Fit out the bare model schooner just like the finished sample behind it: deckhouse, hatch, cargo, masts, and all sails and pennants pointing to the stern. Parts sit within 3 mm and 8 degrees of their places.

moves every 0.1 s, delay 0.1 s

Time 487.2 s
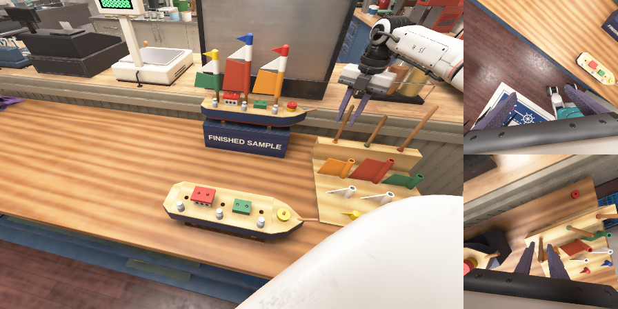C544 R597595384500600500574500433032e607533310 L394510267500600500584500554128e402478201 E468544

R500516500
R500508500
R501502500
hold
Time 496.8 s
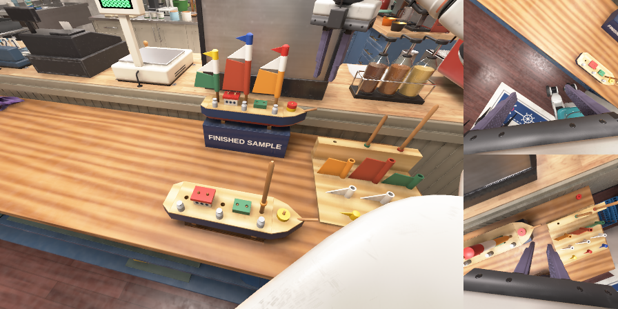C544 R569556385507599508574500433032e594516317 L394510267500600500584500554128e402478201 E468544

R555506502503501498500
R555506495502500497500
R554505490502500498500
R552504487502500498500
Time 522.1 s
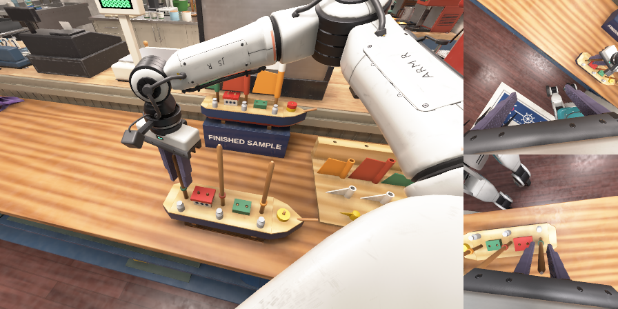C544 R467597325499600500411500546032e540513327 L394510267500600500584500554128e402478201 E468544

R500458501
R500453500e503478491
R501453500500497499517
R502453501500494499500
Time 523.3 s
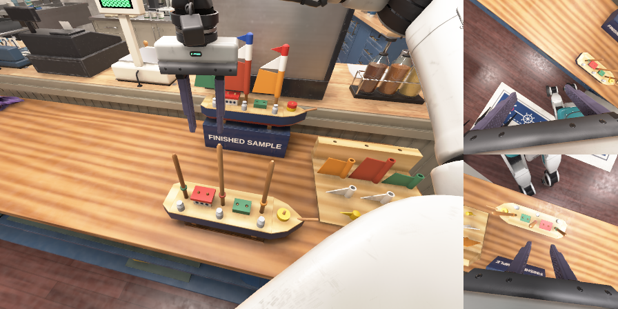C544 R491564335500600500400500498049e565505324 L394510267500600500584500554128e402478201 E468544

R546509517500481500500
R546508517500482499500
R546508517500482499500
R545508518500481499500
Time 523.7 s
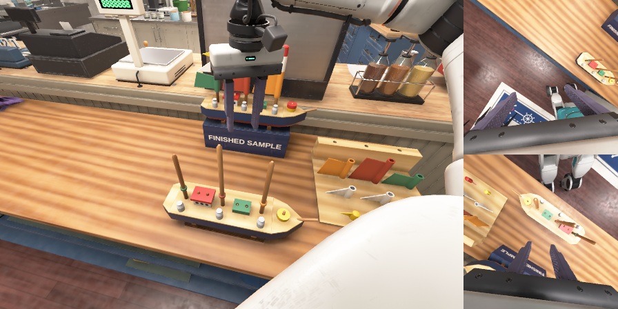C544 R509568341499600500404499473049e579510323 L394510267500600500584500554128e402478201 E468544

R546508518500481499500
R546508517500481499500
R546508517500482500500
R546508518500482500500
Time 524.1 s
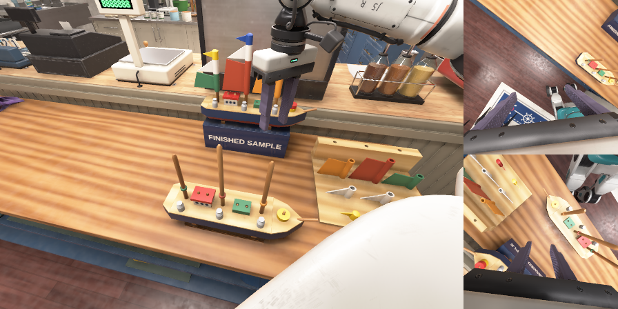C544 R529571349500600500415499447049e594518318 L394510267500600500584500554128e402478201 E468544

R546508518500481499500
R546508517501481499500
R546507517500482499500
R547507518499482498500
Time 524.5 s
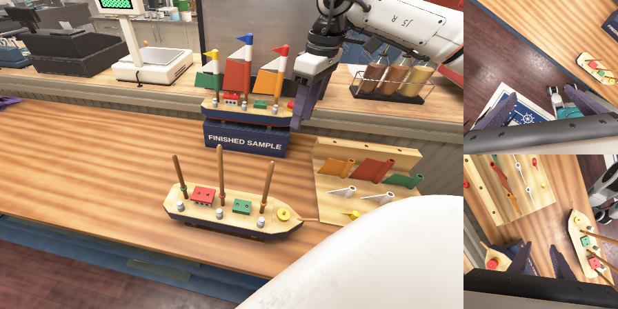C544 R552575358500600499436499423049e606527310 L394510267500600500584500554128e402478201 E468544

R548508518499482497500
R551509518498483495500
R553509519497483494500
R552509519498483493500e502500497
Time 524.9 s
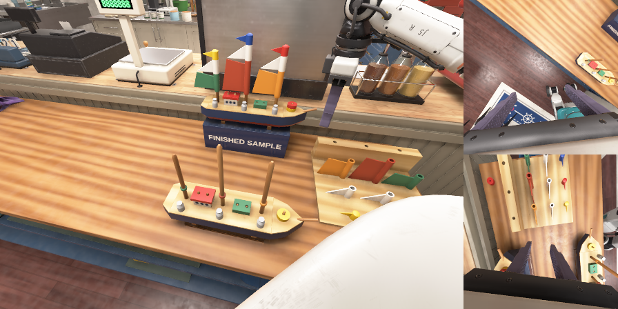C544 R571578365505600497455499411049e609530308 L394510267500600500584500554128e402478201 E468544

R552509519498483493500e502499497
R553507520499484493500
R553508520499484492500
R553509521500483492500
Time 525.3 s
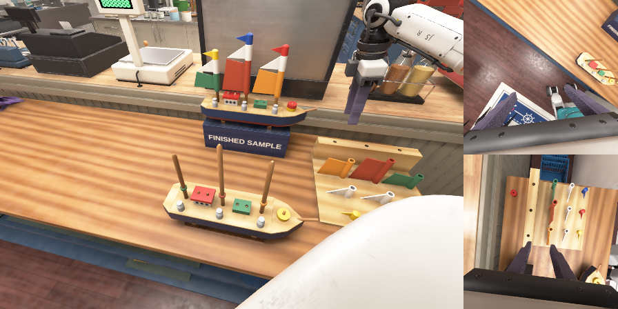C544 R597583374516599496481499402049e610530307 L394510267500600500584500554128e402478201 E468544

R553508521500483492500
R553508521500483492500
R552508522501483492500
R552507523502483493500
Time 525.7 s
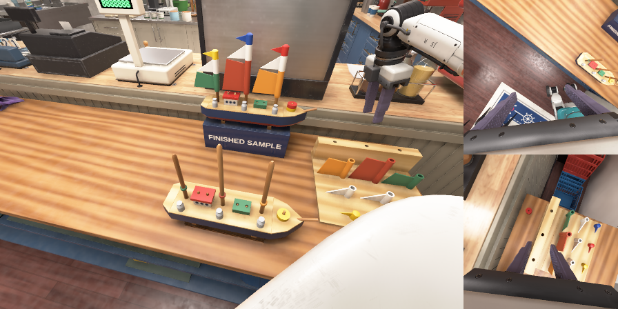C544 R620586383527596501506499400049e609531308 L394510267500600500584500554128e402478201 E468544

R551508523502483493500
R550510523503483492500
R546515521503483492500
R539521519503482492500
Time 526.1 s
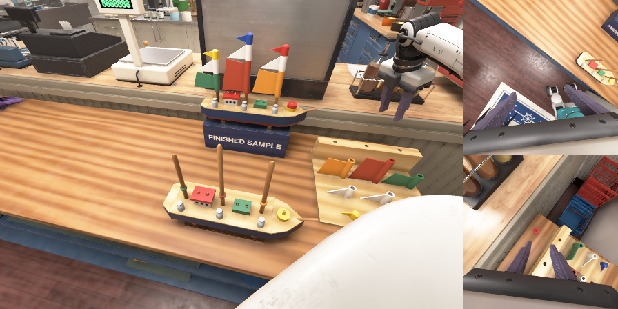C544 R642591391535593510531499405049e607532310 L394510267500600500584500554128e402478201 E468544

R529530516504482493500
R519539513505482493500
R510546510505482494500
R503551507505483494500
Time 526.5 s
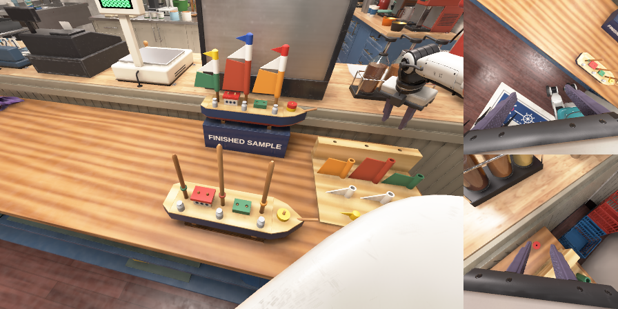C544 R652605396540589523552499415049e609535308 L394510267500600500584500554128e402478201 E468544

R498551505505484495500
R497548504505485496500
R497538503504488498500
R497525501503492499500
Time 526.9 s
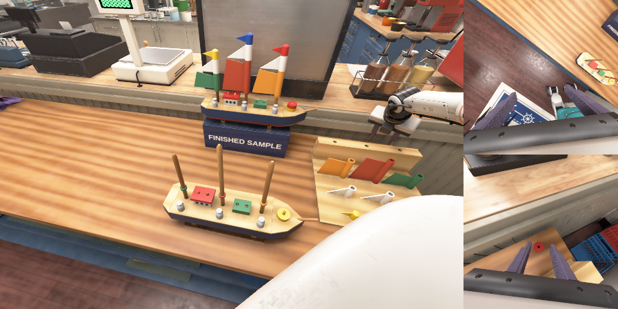C544 R652627398539584539571499430049e612540305 L394510267500600500584500554128e402478201 E468544

R497513501
hold
R498501500500499500500
R499500500
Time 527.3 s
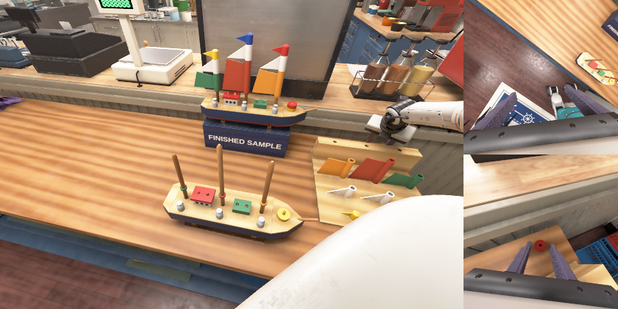C544 R652631398538583541574500433049e612541305 L394510267500600500584500554128e402478201 E468544

hold
R500498501
R499494501
R500486500
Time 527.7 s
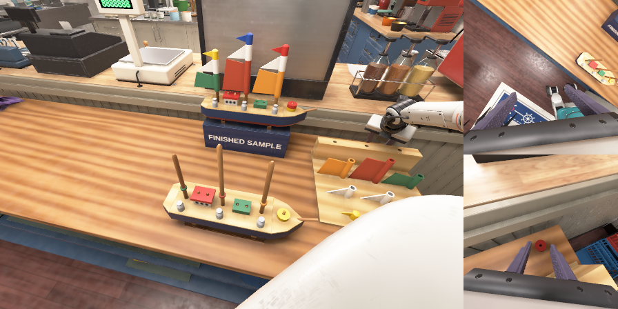C544 R651629398538583542574500433049e613540304 L394510267500600500584500554128e402478201 E468544

R501479499
R501478499
R500484500
R499491501
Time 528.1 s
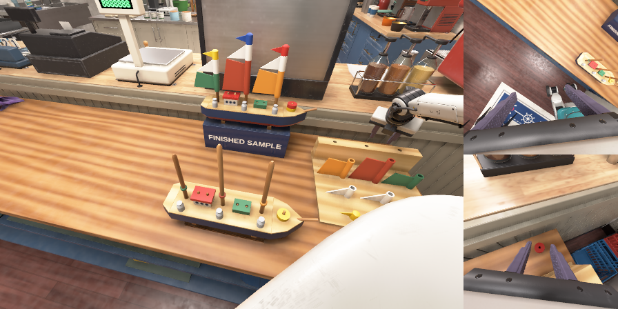C544 R652622398538583541574500433049e615539301 L394510267500600500584500554128e402478201 E468544

hold
hold
hold
R500505499
R500511499
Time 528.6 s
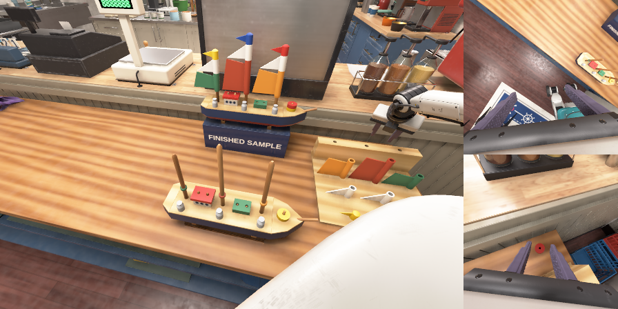C544 R652620398538583541574500433049e616539301 L394510267500600500584500554128e402478201 E468544

R501520500
R501526501500500501500
R503526503
R505522505
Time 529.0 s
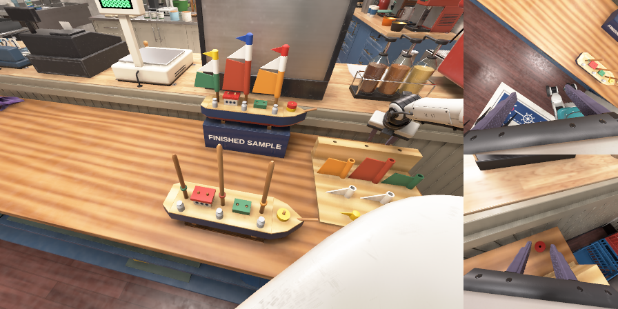C544 R652628398538583541574500433049e613540304 L394510267500600500584500554128e402478201 E468544

R505516506
R504510505
R502505503
hold
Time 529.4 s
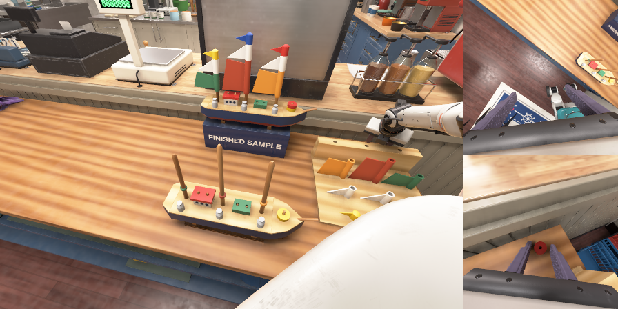C544 R654636401537583541574500433049e607545310 L394510267500600500584500554128e402478201 E468544

hold
R501500500500500500460
R501500499500500500460
R500500500500500500460
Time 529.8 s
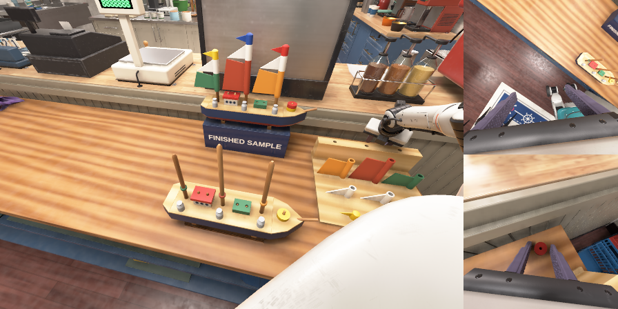C544 R654636401537583541574500433049e607545310 L394510267500600500584500554128e402478201 E468544

hold
R500500500500500500460
R500500500500500500490
R500499500500500500490
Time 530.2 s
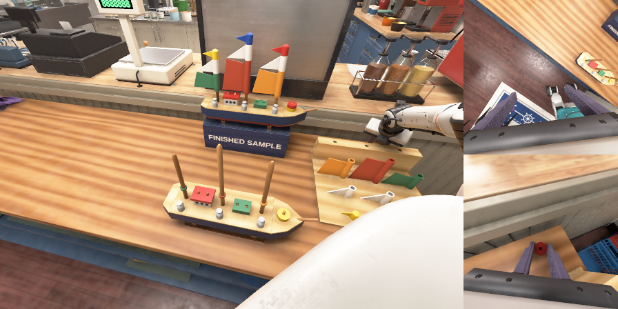C544 R654636401537583541574500433033e607545310 L394510267500600500584500554128e402478201 E468544

R500494500500501500490
R500487499499503500500
R498476498498507502500
R496468496496513505500
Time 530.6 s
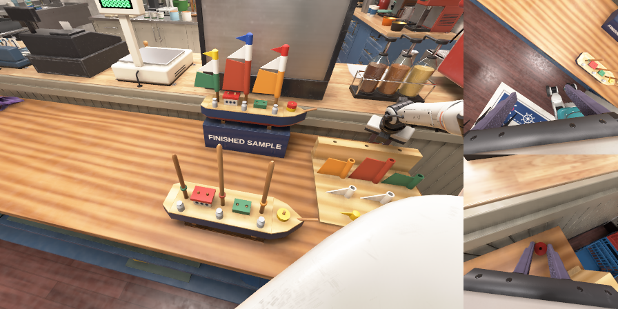C544 R654630400538584538570500429033e608542309 L394510267500600500584500554128e402478201 E468544

R492466493495516506500
R486468492495517506500
R481472490495517506500
R475476489496517506500
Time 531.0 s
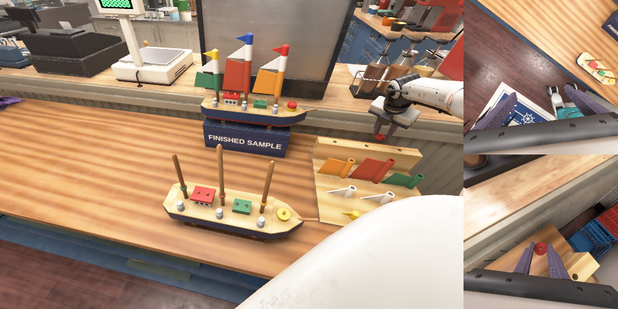C544 R649618397538589525553501415033e608539310 L394510267500600500584500554128e402478201 E468544

R469481487496518507500
R464484485497518507500
R461487484497517507500
R460488483497517508500
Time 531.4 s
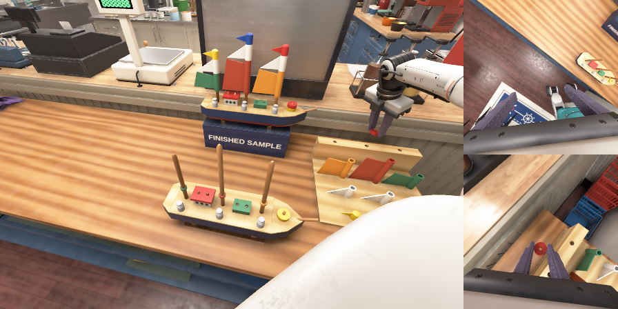C544 R633609391533594509526501403033e608536310 L394510267500600500584500554128e402478201 E468544

R458488484498517509500
R458488484499517509500
R458488484499517508500
R458488483499517508500
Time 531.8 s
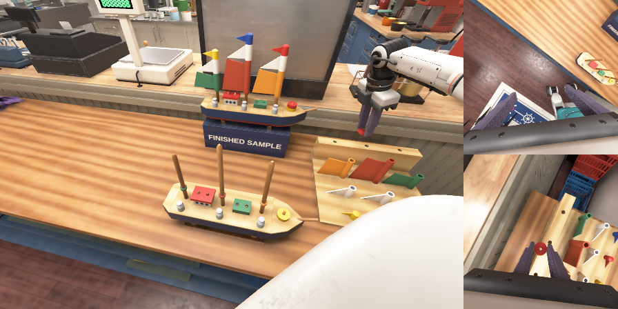C544 R618604384523597502504501400033e609535309 L394510267500600500584500554128e402478201 E468544

R459488482500517509500
R460488482500517509500
R461487481501517509500
R461487480501517508500
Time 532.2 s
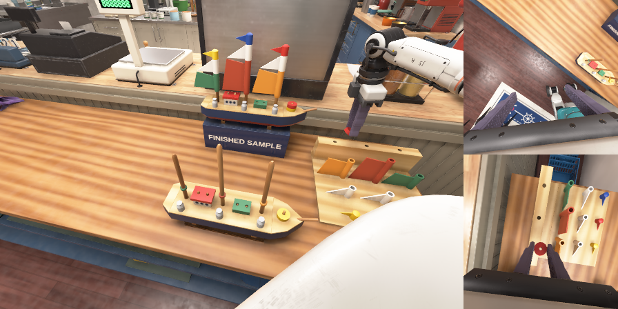C544 R600598377512599498478501402033e611535306 L394510267500600500584500554128e402478201 E468544

R462488479502517508500
R463488478502517507500
R463486475500517503500
R463485471497517498500
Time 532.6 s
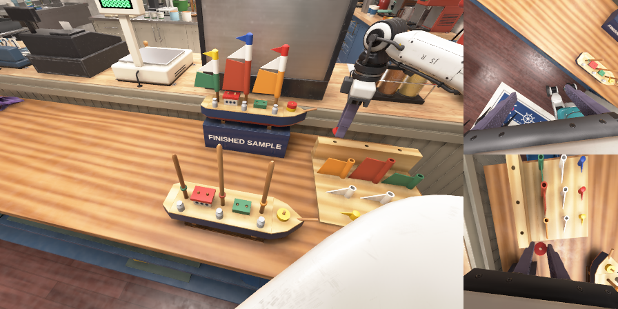C544 R582591366502600500450501413033e616536301 L394510267500600500584500554128e402478201 E468544

R463484468495517495500
R464484465494517494500
R465484463494517495500e490489512 Le500500499
R466484461494517495500
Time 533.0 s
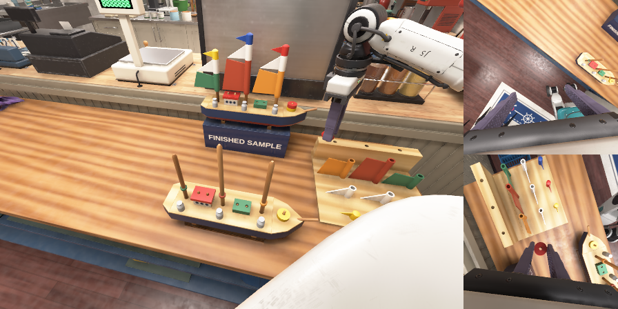C544 R569585353509599493432501427033e613534304 L394510267500600500584500554128e402478201 E468544

R466482459493517495500
R467484457492517496500
R467484457492517497500
R467484457492517497500
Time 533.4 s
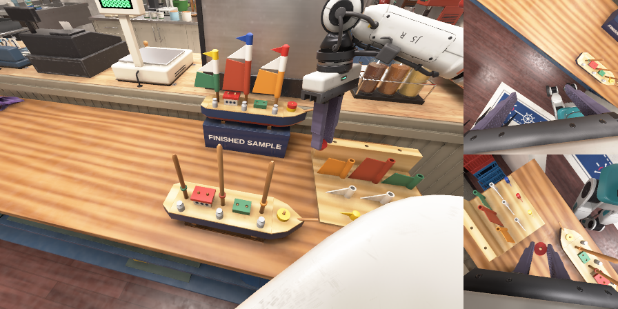C544 R555577335513597481416501446033e609530308 L394510267500600500584500554128e402478201 E468544

R468486459492517497500
R470491461491517497500
R474501467491517498500
R478512473491518499500
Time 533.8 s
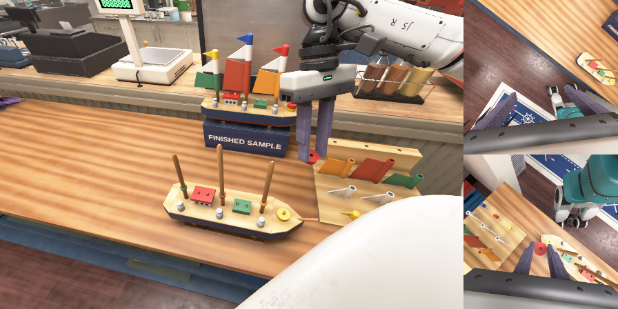C544 R542572318512594468405502469033e603526313 L394510267500600500584500554128e402478201 E468544

R484525480491518500500e502506499
R489535487492517500500e506508496
R493543493492517500500
R496549496492517501500
